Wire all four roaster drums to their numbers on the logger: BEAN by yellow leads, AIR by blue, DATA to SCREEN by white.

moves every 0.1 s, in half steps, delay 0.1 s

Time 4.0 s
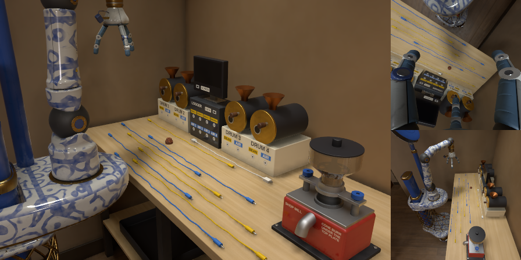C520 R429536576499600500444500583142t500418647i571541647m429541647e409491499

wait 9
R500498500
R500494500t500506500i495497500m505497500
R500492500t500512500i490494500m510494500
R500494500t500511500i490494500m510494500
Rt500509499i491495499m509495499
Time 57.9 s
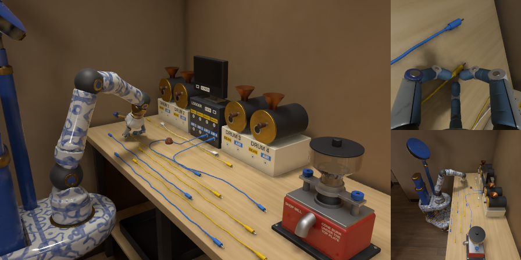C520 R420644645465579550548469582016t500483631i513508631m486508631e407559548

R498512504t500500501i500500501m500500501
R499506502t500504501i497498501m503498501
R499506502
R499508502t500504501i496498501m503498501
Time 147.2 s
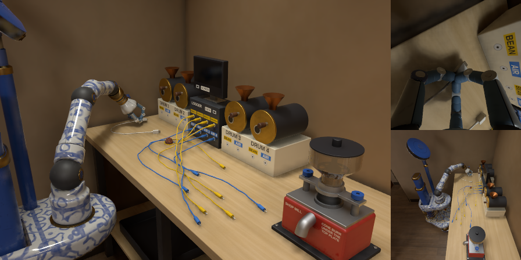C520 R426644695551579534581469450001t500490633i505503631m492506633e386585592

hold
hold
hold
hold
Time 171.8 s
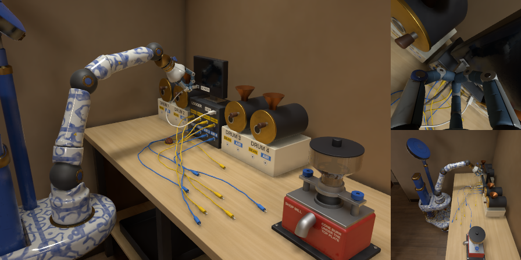C520 R495586639559569541573475437000t500490633i504502631m492505634e399562561

hold
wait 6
R507500503t500514490i486492488m517489484
R509502504t500514489i485492487m518489483
R512502507
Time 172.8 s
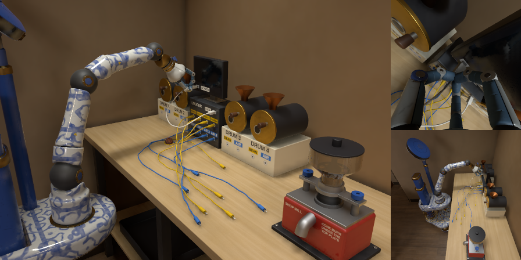C520 R495586639559569541573475437000t500490633i504502631m492505634e399562561

R514502508m519489483
R518502509
R519502512
hold
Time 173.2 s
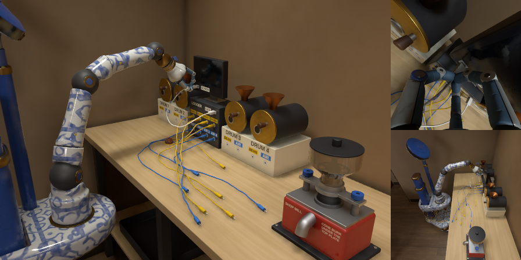C520 R496585640559569541574475437000t500489633i504502630m491505634e400563562

R513504505
hold
hold
R504504502
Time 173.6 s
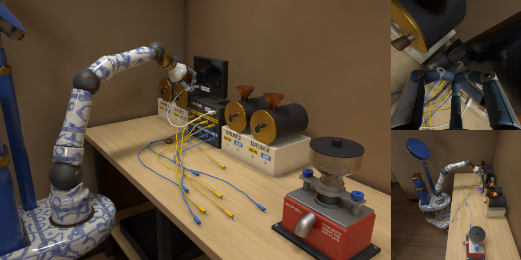C520 R497585640559569541574475437000t500489633i504502630m492505634e401563563

R497504497
R497502497t500510493i491495492m513492488
Rt500500497i502502498m502498495
Rt500494499i510506501m494503498
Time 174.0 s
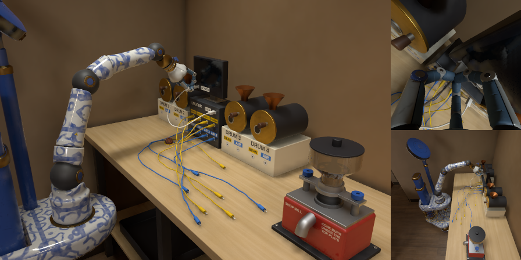C520 R496586640559569541573475437000t500490633i504502631m492505634e400562562

Rt500492500i511507502m492503499
Rt500493501m493503501
Rt500497500
hold
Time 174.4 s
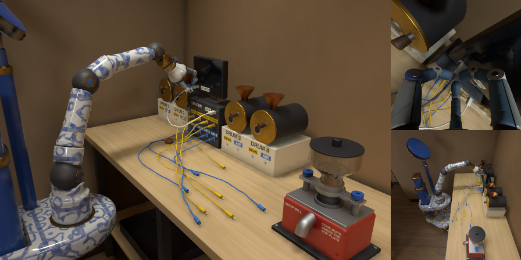C520 R496586640559569541573475437017t500483633i514508632m486508632e400562562

Rt500501500
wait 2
R496498498
R493496495t500497500i502501500m498502500
R485488485t500494500i505503500m495503500
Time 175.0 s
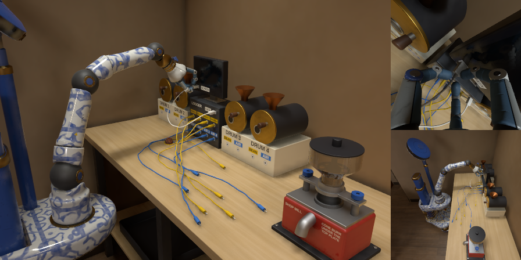C520 R496586640559569541573475437019t500483633i515509633m485509632e399562562

R471480475
R460478460
R457480448
R453486431
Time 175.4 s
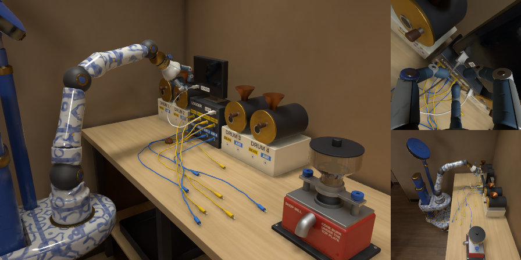C520 R489582633559569541573475437030t500477633i520512633m480511632e395559554

R451492415
R452502400
R453510392497502501500
R458516386
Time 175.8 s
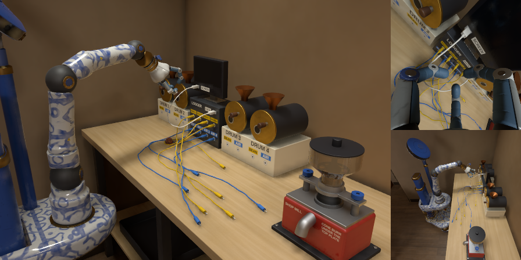C520 R479581617559569542573475437031t500477633i520512633m480512632e391553529

R463522383
R471528380e491534373
R479530383499504502500e486540386
R488528398501514503500
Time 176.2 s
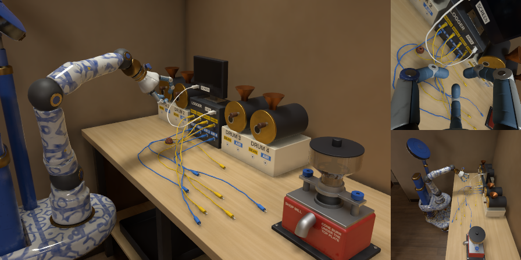C520 R471586589560569541573474437031t500477633i520512633m480512632e390558499

R493524411500526504500
R500526411500538506500
R504528406500546504500e450506490
R510532401500552504500e454504496
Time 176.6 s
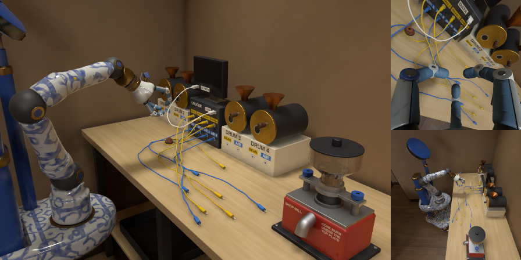C520 R470592568566570529558477422031t500477633i520512633m480512632e382563486

R516534397500556506500e468504498
R522536394500556506500e487504499
R525536396500556506500e503502497
R529538397500556506500e510494506
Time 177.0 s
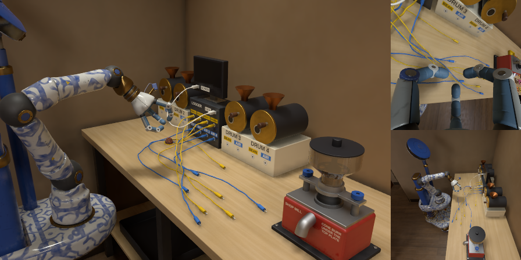C520 R474600545569572502524480405031t500477633i520512633m480512632e375565484

R535538400500558506500e502482531
R537536399499558508500e500472552
R539536399499556508500e511470563
R541540400497556507500e524468573
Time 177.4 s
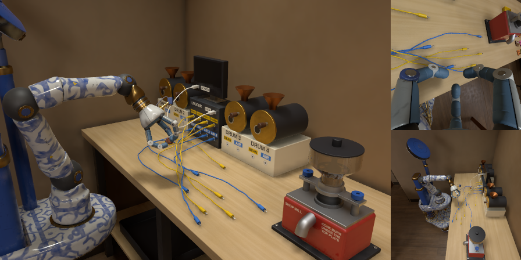C520 R480607525562575478489480403031t500477633i520512633m480512632e376562489

R542540403497554507500
R542542403497554507500
R540546402497556507500
R537546409497552507500
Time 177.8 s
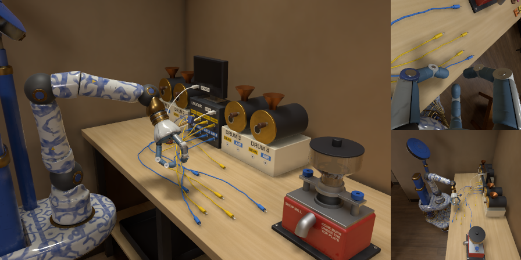C520 R489618499540579453449477417031t500477633i520512633m480512632e384555507

R536540417497548507500
R534538423496544505500
R532540433496538505500
R523542444498534506500
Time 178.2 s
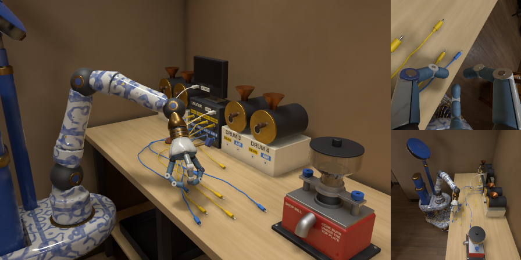C520 R495627481517579441424472441031t500477633i520512633m480512632e406557541

R519540458497526503500
R512534470497514501500
R506528481
R503516488
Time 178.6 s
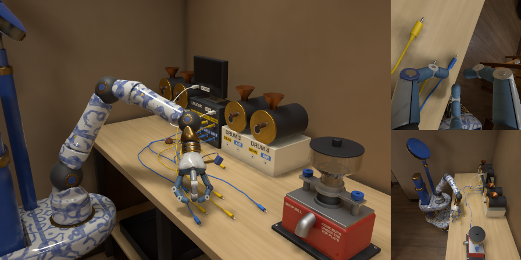C520 R498636473504579439417469454031t500477633i520512633m480512632e424566547

R502506496500500500500
R500502500
hold
hold
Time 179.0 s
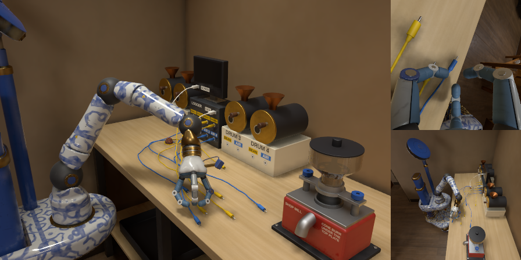C520 R498637472504579439417469454031t500477633i520512633m480512632e426567547

R500512494500514500500t500504500i498499500m502499500
R500522489500526500500t500506500i496497500m504498500
R501526487500532500500t500505500
R498526488500530500500t500500499i499500500m501500500
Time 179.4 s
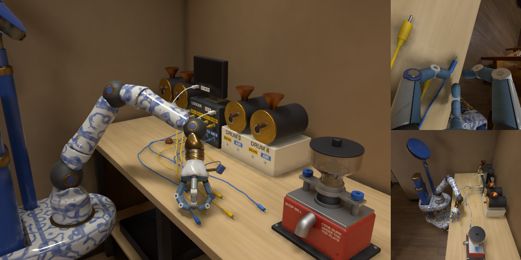C520 R498640470496579438412469465024t500481633i518510633m482510633e430570548

R499526491500520500500t500502499i496498498m503498498
R500522496t500501500i498499500m502499500
R499516497t500503501i496498501m504498501
R500510500t500503501i497498501m503498501
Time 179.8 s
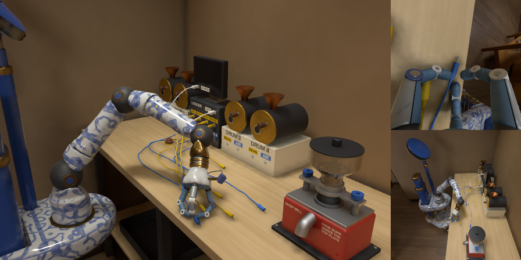C520 R498646469489579439408469477018t500484632i515509632m485509632e437575548

R498508499t500504501i496498500m504497500
R498508499t500504501i495497500m504496500
R499508497t500504500
R499508497t500504500i496497500m503497500
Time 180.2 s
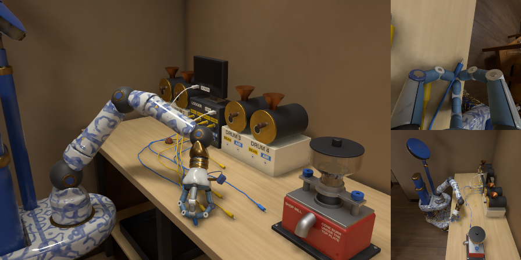C520 R498646469490579440408470476010t500488632i511507633m489508632e437575548

Rt500501500i498498499m501498499
Rt500503498i494496496m504496496
hold
Rt500503498
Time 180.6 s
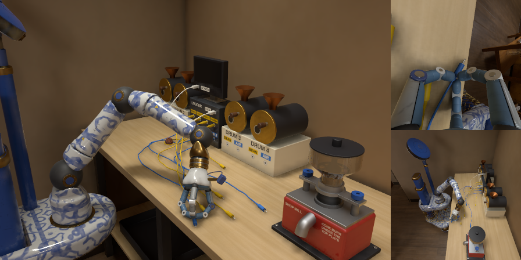C520 R498646469489579439408470476006t500489632i509506632m491507633e437576548

Rm504496497
hold
R502504494499494502500t500503499i498499499m504496497
R505502489499488502500t500504498i497498499m505495496
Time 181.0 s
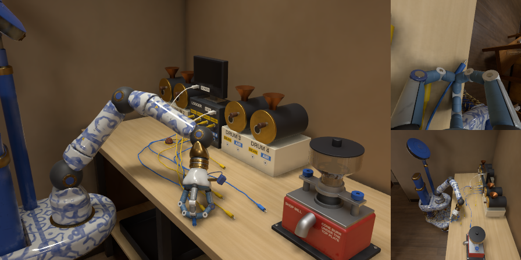C520 R498646469490579440408470476002t500490631i506503630m492507632e438576548

R509502484500480500500
R509502484500470500500t500505497i496497498m507494495
R509502484499464502500i495497497m507493494
R511502485497462501500t500506496i494497496m508493493
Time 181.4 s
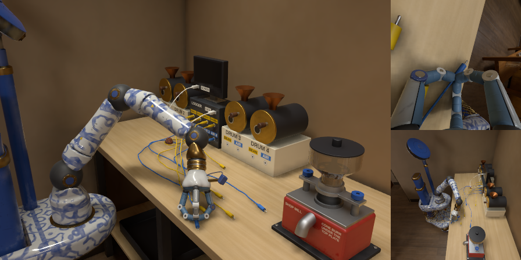C520 R500646466500579439413469460002t500490632i505503630m492507632e435573546

R510502487498460499500
R506502490500462500500t500507496i493496496m509493493
R506502492500464500500
R505500493500468500500
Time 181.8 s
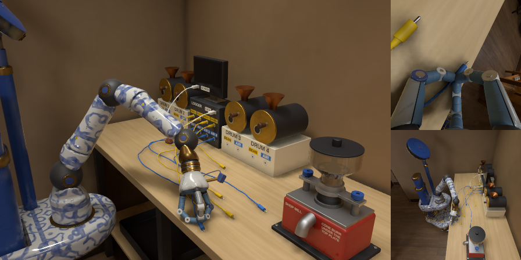C520 R502646463517579441428469438001t500491632i505503630m492507633e428567542

R502492496500480500500
R501482498
R502476501t500506496i496498497m507494494
R506474502
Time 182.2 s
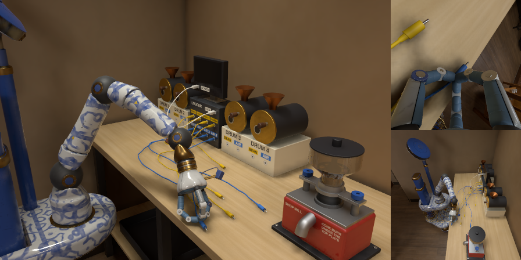C520 R503644463524579444436469430001t500490633i505503630m492506633e424564539

R505482504
R503492503
hold
hold
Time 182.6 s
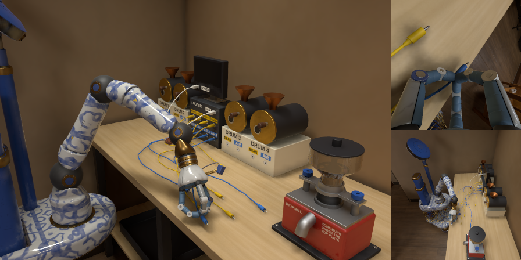C520 R504640464524579444436469430001t500490633i505503630m492506633e423563538

hold
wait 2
R499484502
R498468506
R491458518500496500500
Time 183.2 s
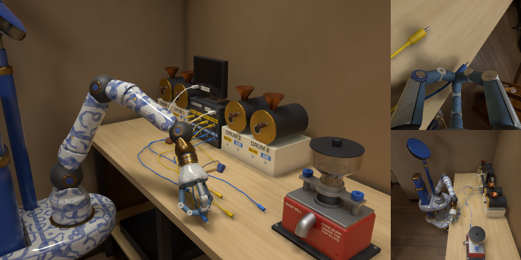C520 R504638464524579444436469430001t500490632i505503630m492506633e422563538

R485454531500490500500e447474487
R476456548501486498500
R469460565503480499500i495497497
R461464585502476501500t500507496i494497496m509493493
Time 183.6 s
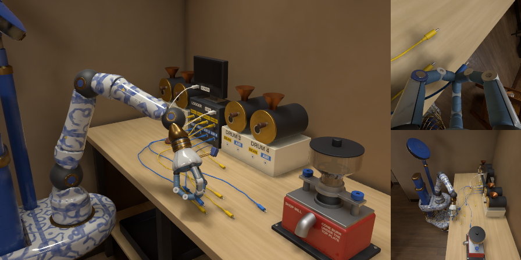C520 R500629473530579446442470424001t500490632i505503630m492506633e411558536

R455468598502474501500t500507495i493496495
R452474606503472499500t500508495m510493492
R450478611503472499500
R449482615503472499500
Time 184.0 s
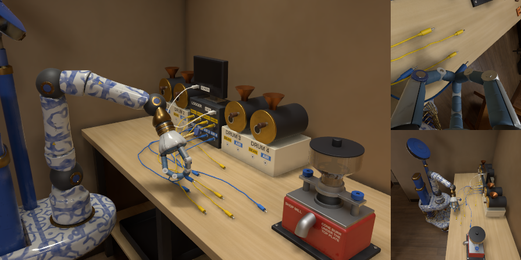C520 R492623492539579453456472415001t500491633i505503630m492506633e388554518

R448486617503470499500
R449488615503470499500
R450492618502470501500
R450494618502470501500e491508475
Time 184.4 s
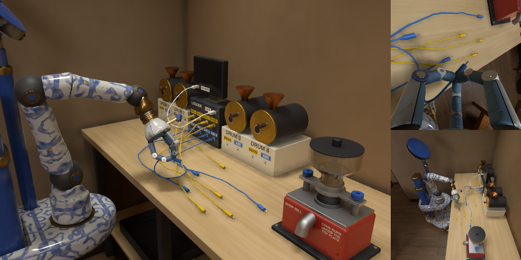C520 R481619517550579464476473407001t500491633i505503631m492507633e377556504

R450494618503470499500e498506480
R452496618503470499500e506502492
R453496619503470499500
R453498621503468499500
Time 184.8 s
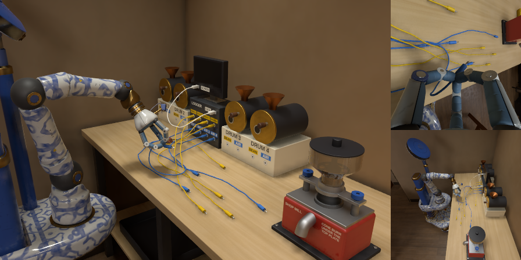C520 R469618546559578478499474403001t500491633i505503631m492507633e376557501

R454498622504468500500
R458498623503468499500
R461500622503470499500e525488538
R464502624503470499500
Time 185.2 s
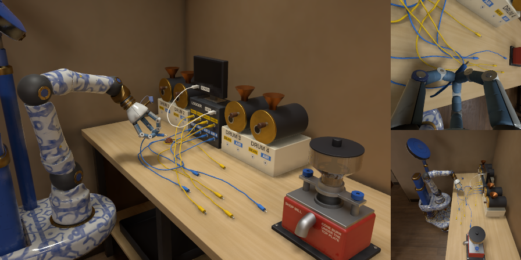C520 R461617569563577492518475405001t500491633i505503631m492507633e379556506

R466504625503468499500
R470504626503468497500
R474506626503468497500
R482510629502468496500
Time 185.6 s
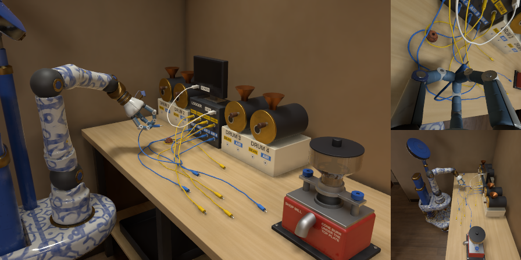C520 R454617596565576507538475411001t500491633i505503631m492507633e384553517

R488514629502468496500
R500518627502468496500
R511524621503470497500
R524532611503470497500
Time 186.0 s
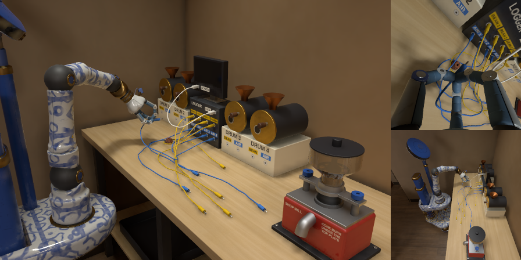C520 R452621627563574523559474424001t500491633i505503631m492507633e387554535

R536538597502472494500
R546540577502476494500
R551542560503478497500
R552540543503480497500
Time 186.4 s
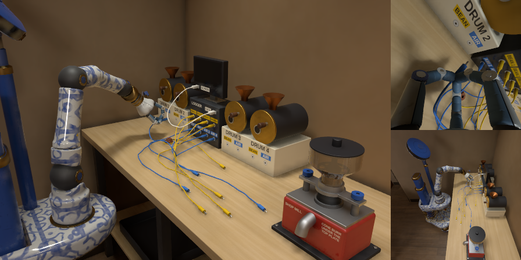C520 R459629647560572535571473435001t500491633i505503631m492507633e392557551

R548536526501484498500
R539528516501490498500
R530520510
R516512504t500507496i494496496m509493493
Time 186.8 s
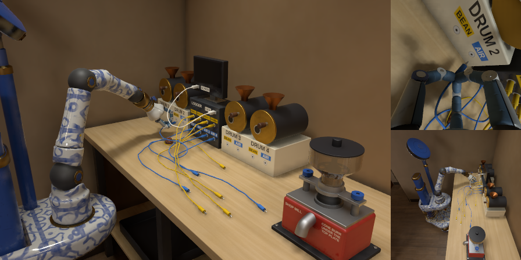C520 R468635653557571541577472442001t500491633i505503631m492507633e398560558

R508506501t500506496i495497497m507494494
R504502500
hold
Rm508494494
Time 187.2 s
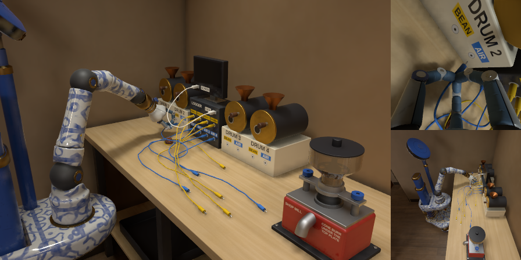C520 R470637653557571542577472442001t500491633i505503631m492507633e399561560

R500500500
hold
hold
R506496507498504506500
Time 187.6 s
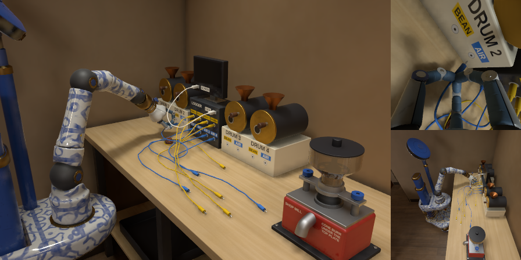C520 R470637653557571542577472442001t500491633i505503631m492507633e399561560

R512494513494506508500
R513496516494506510500
R512496513494504510500
R511500509495502507500
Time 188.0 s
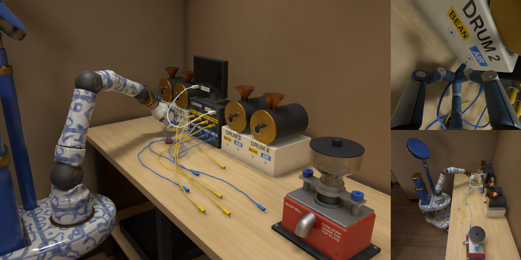C520 R472636655554576537576475440001t500491633i505503631m492507633e402563563

R511506505
R511506500
R510504502
R508504501
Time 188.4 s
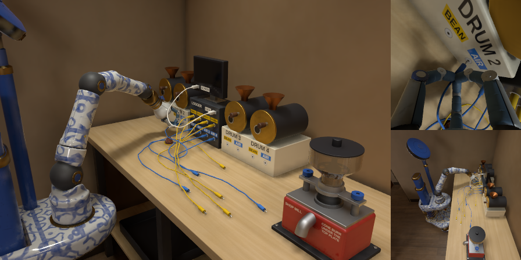C520 R475637656553577535576475440001t500491633i505503631m492506634e405565565

R510504502i494496496m509493493
R509502504t500508495i493496495m510493492
R508498506t500509494i492496495m511492491
R507498505
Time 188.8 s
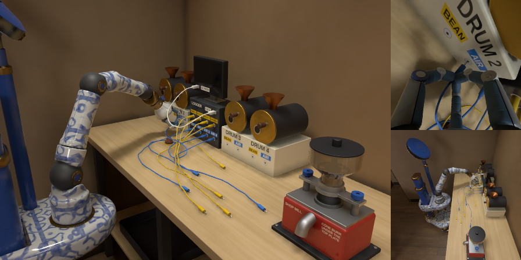C520 R475637657553577535576475441001t500490633i504503630m491506634e405566565

R507500503
hold
hold
R507502503
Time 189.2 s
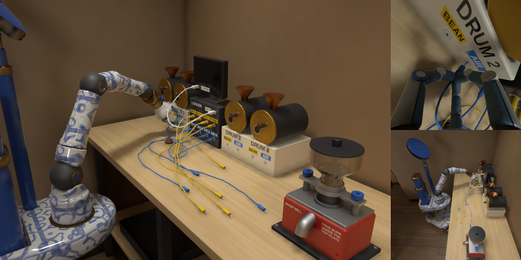C520 R475637657553577535576475441001t500490633i504503630m491506634e405566566

hold
hold
hold
hold
hold
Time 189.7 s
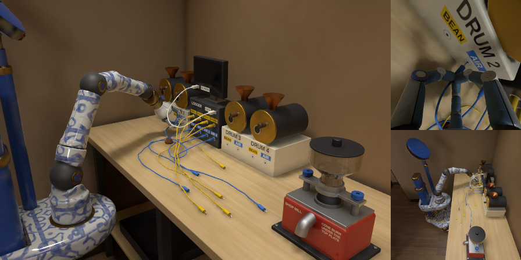C520 R475637657553577535576475441001t500490633i504503630m491506634e405566566

hold
hold
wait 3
R503502497
R499502491
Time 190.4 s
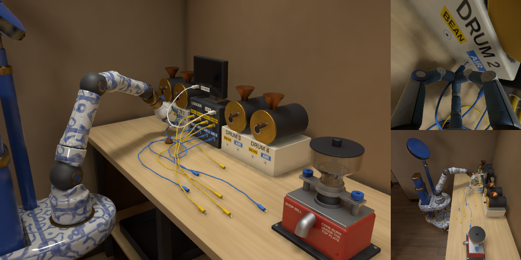C520 R475637657553577535576475440001t500490633i504503630m491506634e405566566

R500504494
R503502499t500508495i494496496m510493492
R506502502t500507496i495497497m509494493
R507502503
